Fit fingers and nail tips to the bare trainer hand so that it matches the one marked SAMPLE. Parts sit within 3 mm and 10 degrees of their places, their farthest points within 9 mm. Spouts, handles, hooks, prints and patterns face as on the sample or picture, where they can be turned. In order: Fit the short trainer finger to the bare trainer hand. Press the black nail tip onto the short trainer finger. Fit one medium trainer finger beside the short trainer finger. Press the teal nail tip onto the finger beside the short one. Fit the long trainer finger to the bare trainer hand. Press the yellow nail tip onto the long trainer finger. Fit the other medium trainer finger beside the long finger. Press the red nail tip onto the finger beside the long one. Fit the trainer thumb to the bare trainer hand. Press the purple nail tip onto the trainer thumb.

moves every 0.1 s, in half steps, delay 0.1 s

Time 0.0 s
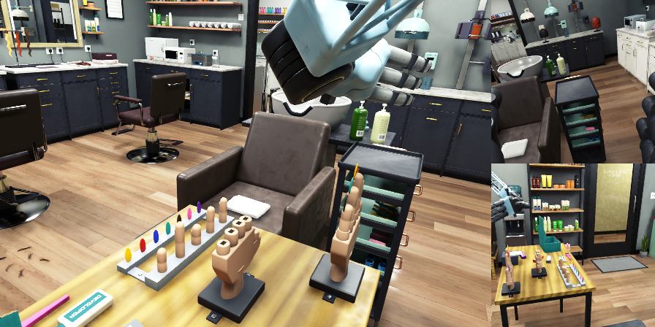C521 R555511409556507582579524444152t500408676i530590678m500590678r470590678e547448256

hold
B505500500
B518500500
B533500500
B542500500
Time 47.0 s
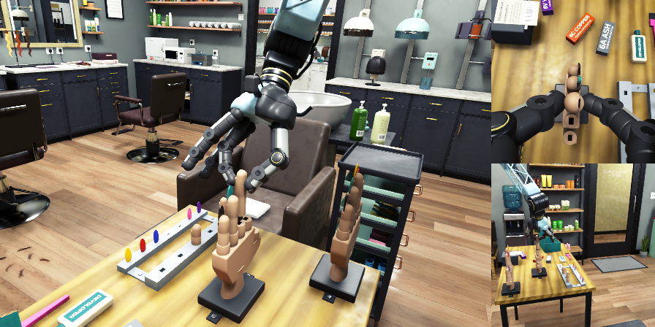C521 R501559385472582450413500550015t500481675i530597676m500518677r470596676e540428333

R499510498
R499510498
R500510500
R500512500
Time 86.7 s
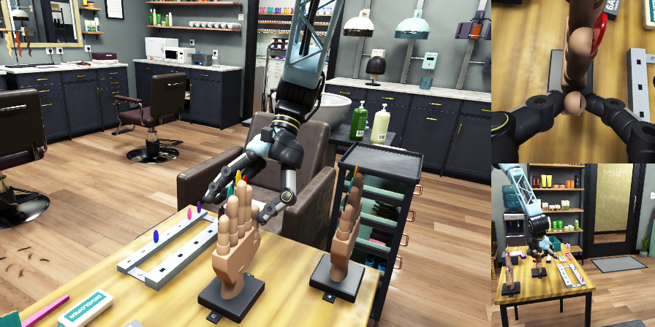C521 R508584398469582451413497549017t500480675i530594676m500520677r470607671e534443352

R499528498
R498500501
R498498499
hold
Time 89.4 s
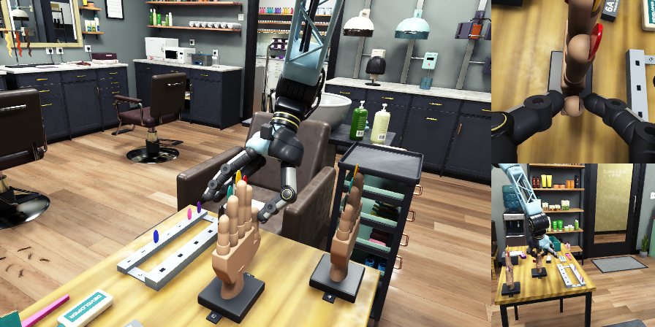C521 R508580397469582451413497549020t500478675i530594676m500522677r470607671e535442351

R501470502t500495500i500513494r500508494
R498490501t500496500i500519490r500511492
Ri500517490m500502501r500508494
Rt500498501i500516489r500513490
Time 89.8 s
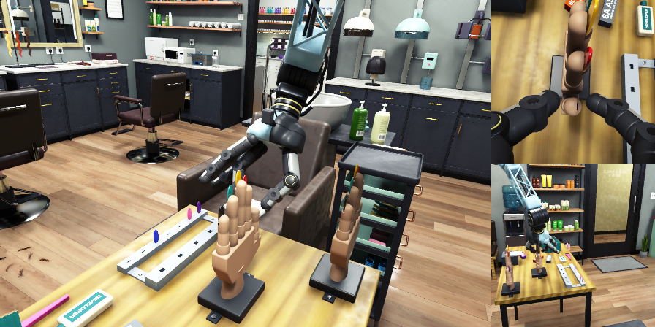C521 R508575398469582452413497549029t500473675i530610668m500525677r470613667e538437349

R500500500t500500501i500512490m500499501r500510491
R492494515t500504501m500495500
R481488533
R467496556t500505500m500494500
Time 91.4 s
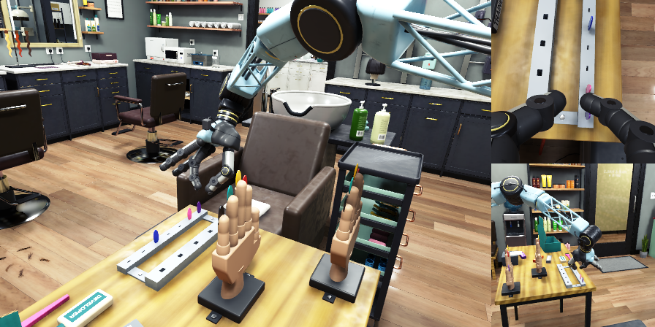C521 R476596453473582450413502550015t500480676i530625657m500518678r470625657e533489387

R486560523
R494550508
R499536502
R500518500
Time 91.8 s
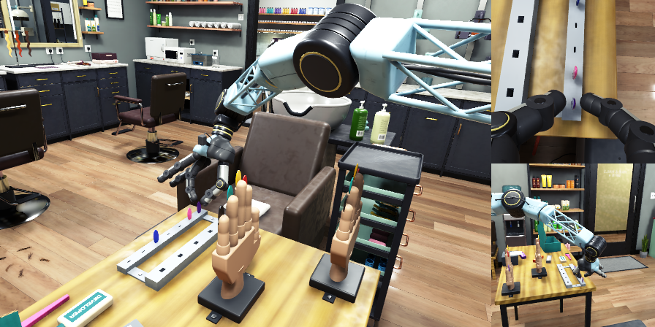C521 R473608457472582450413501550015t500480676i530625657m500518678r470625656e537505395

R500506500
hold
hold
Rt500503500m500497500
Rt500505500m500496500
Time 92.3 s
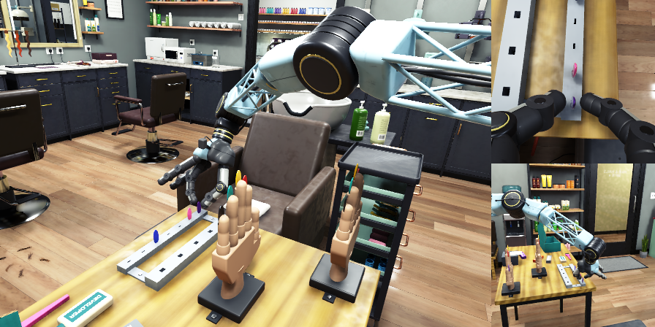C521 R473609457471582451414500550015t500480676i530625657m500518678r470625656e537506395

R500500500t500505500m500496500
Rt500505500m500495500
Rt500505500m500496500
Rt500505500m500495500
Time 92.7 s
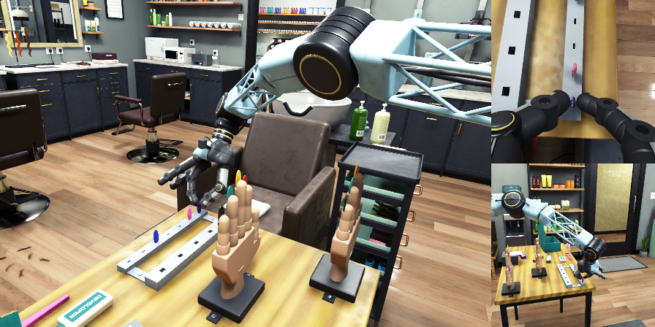C521 R473609457471582451414500550005t500485676i530625657m500513678r470625656e537506395

Rt500505500m500495500
Rt500501500m500499500
Rt500507497i500497502m500489495r500497502
Rt500515492i500494505m500477487r500494505
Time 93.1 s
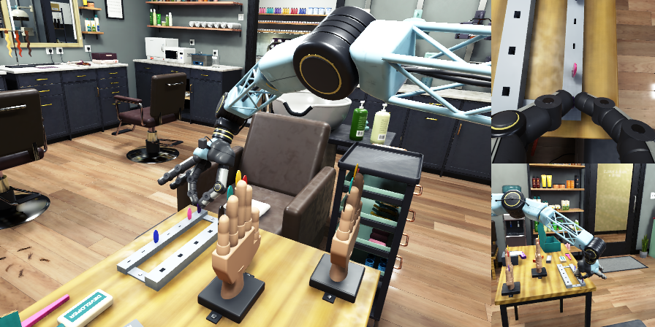C521 R473609457471582451414500550000t500488676i530625657m500511679r470625657e537506395

Rt500521489i500493506m500468482r500493506
Ri500492506m500470482r500492506
R500494500i500492506m500469483r500492506
R502480499i500492506r500492506
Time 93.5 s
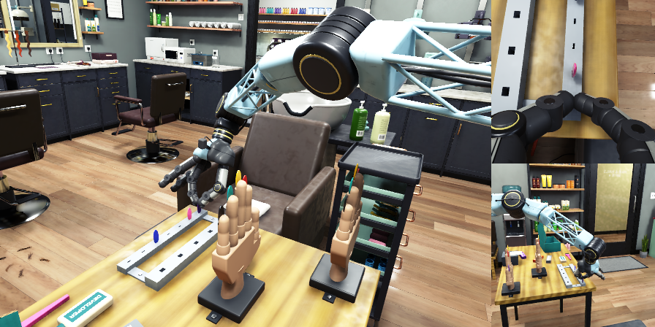C521 R473609457471582451414500550000t500490675i530616664m500509677r470616664e537506395

R504464493i500492505r500492505
R511448480i500492505r500492505e484442474
R518440463i500492505m500470483r500492505e477420457
R526436448501500502500i500492505r500492505e478400446
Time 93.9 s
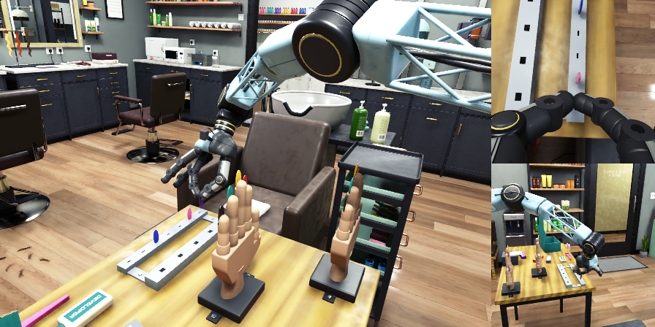C521 R475601454471582451414500551000t500490675i530607670m500509677r470607670e536498392

R534436440501500504500i500492504r500492505e482394441
R538438432503500503500
R540440425503500503500
R542442423503500503500i500496501r500498501
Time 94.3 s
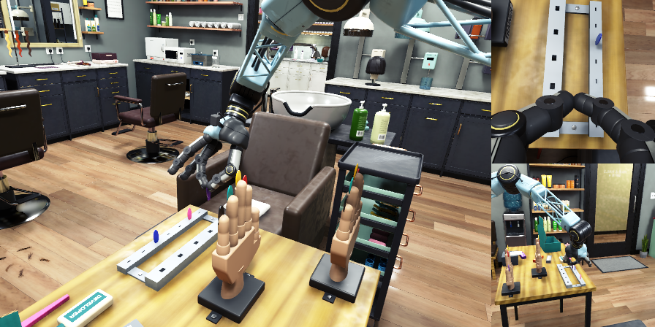C521 R482588441467582453414495551000t500490675i530598675m500509677r470599675e532475379

R544444422503500503500e507406433
R545448420503500503500e511412432
R544450418501500504500e518414434
R546452417501500504500e523418439
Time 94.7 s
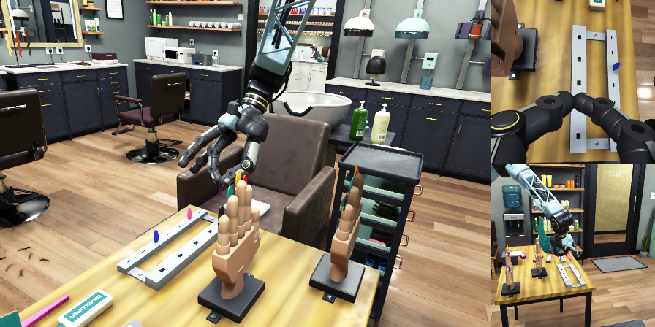C521 R491576424463582455415491552000t500490675i530594676m500509677r470598676e534454365

R547458419501500504500e528424440
R544466422e528434446
R542476431500498500500e524446455
R536494445e516466468
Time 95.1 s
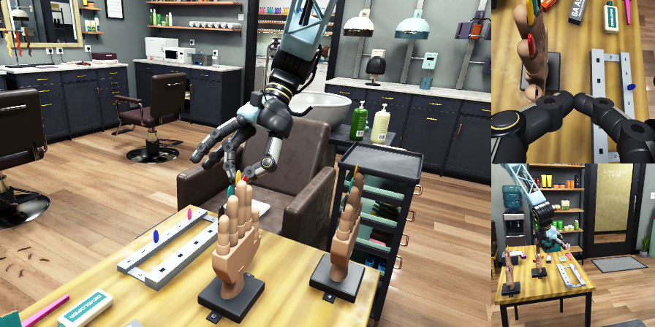C521 R500568407460581457416487553000t500490675i530594676m500509677r470598676e540437352

R528510460
R517520480
R508520493
R504514499
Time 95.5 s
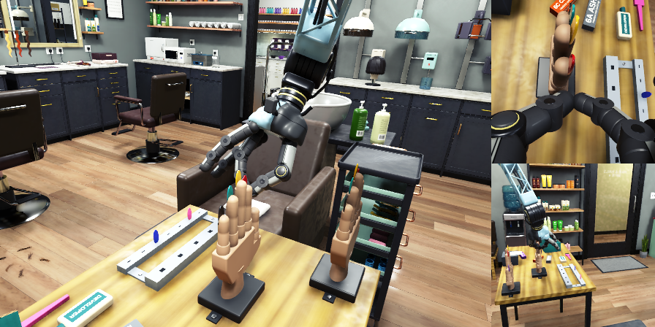C521 R506570400461581456416487552000t500490675i530594676m500509677r470598676e542432348

hold
hold
hold
hold
R504504499
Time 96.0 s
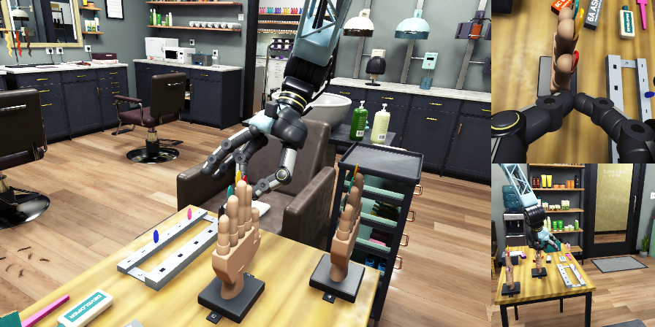C521 R506571400461581456415488552000t500490675i530594676m500509677r470598676e542433348

R506506498
R506508498
R503508497
R501510498
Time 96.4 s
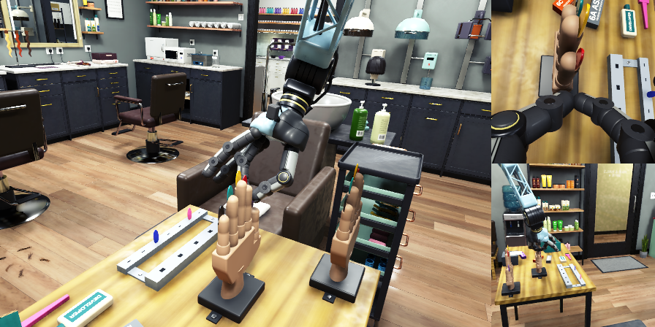C521 R507572399461581456415488552000t500490675i530594676m500509677r470598676e541433349

R500510500
R500512500
R499512498
R501514496
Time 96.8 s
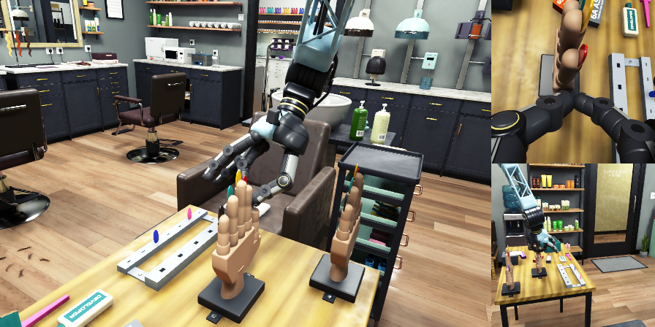C521 R507574399461581456415488552000t500490675i530594676m500509677r470598676e541434350

R500516494
R499518496
R499516496
R499500498
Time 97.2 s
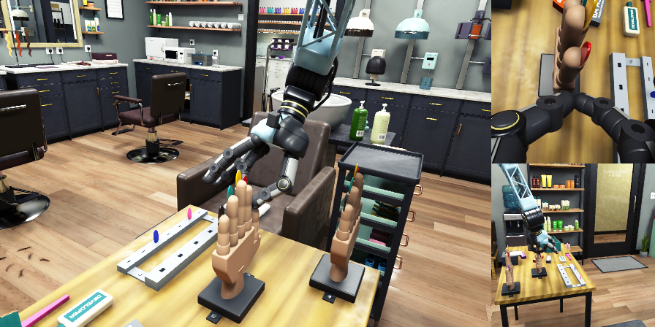C521 R507576399461581456416487552000t500491675i530594676m500510677r470598676e541435350

hold
hold
hold
hold
hold
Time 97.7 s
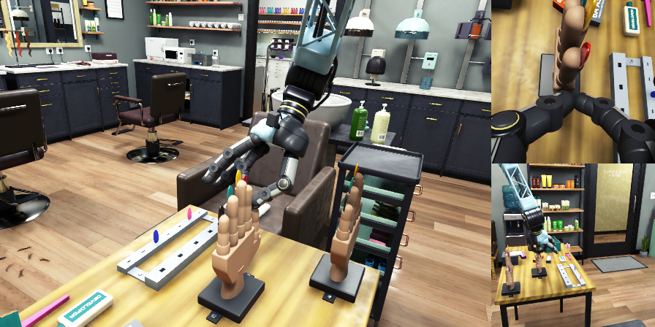C521 R507575399461581456415488552000t500490675i530594676m500509677r470598676e541435350

R499500498t500511495m500482492
Rt500501500m500498500
R499498498t500499500m500501500
R499496498
R499484498t500499499m500500499
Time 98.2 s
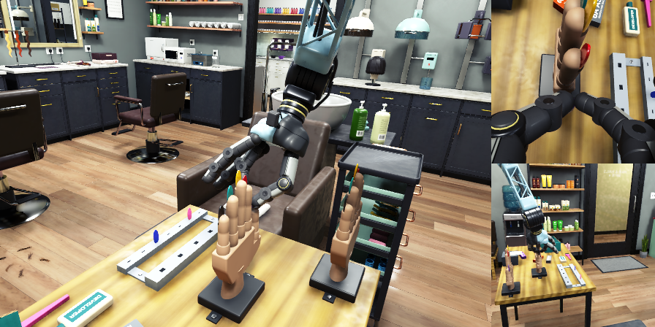C521 R507575399461581456415488552000t500488675i530594676m500512678r470598676e541434350

R500466500m500500499
R502446501t500495500i500504498m500504500r500503498
R502432506t500491501i500514493m500508501r500515491e526464476
R503418510t500488501i500522487m500511501r500520487e529460472
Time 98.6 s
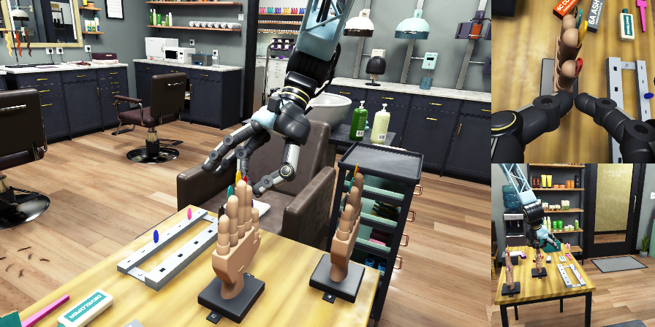C521 R507567399461581456416488552004t500486675i530596675m500513677r470599675e544430348

R504410513t500486501i500521488m500513501r500519487e536458475
R503404516500500500500t500486500m500513500r500514490e539458478
R503406516t500487500i500509493m500511500r500509493e537462478
R502412514i500505495e535466483
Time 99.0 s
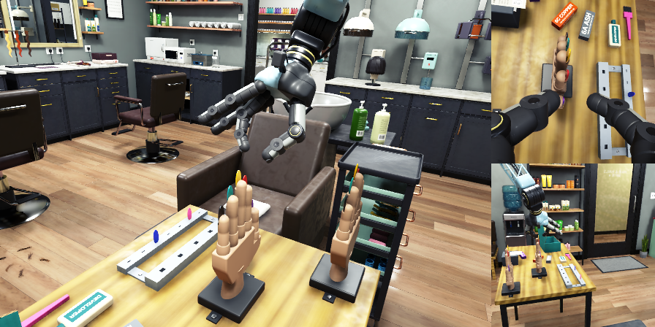C521 R508547402461581457416487552033t500471676i530620662m500527678r470621660e552421342

R503422511t500495500i500504496m500504500r500502498e531474486
R503436511
R500448508i500505496
R500462506
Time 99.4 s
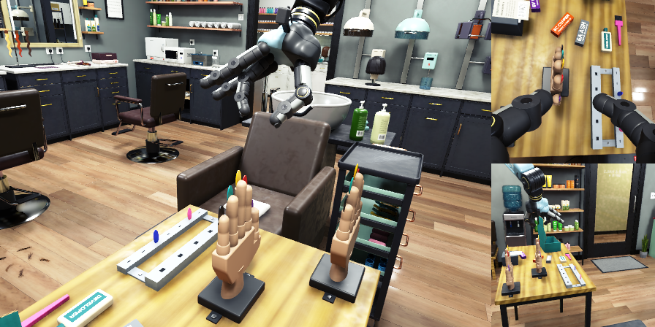C521 R508531404461581457416487552045t500465676i530620661m500533678r470624657e559415338

R501472504i500505496
hold
R501496502
hold
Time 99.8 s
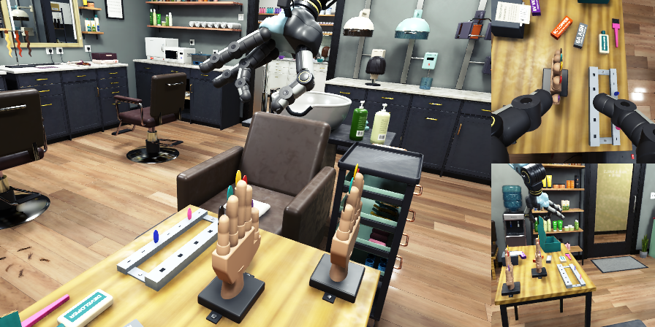C521 R508526405461581457416487552045t500465676i530624658m500533678r470624657e562413338

hold
hold
hold
hold
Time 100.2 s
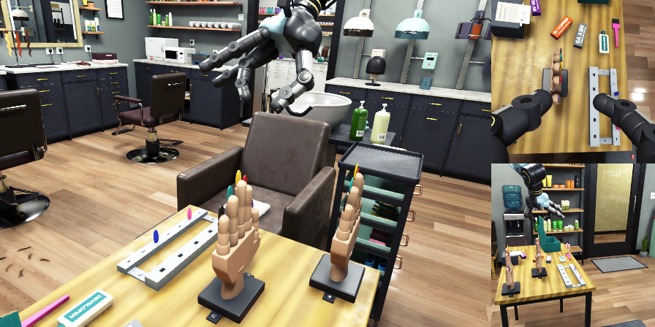C521 R508526405461581456416487552045t500465676i530625657m500533678r470624657e562413338

hold
hold
hold
hold
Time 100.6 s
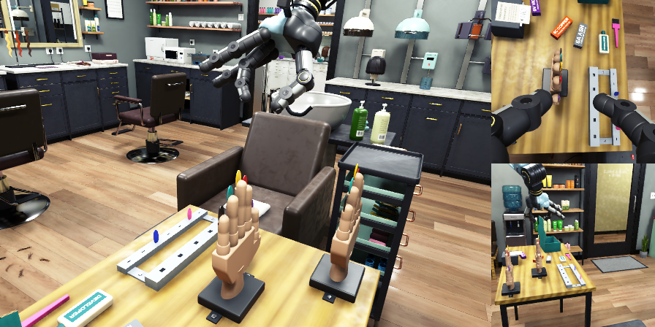C521 R508526405461581456416487552045t500465676i530625657m500533678r470624657e562413338

done
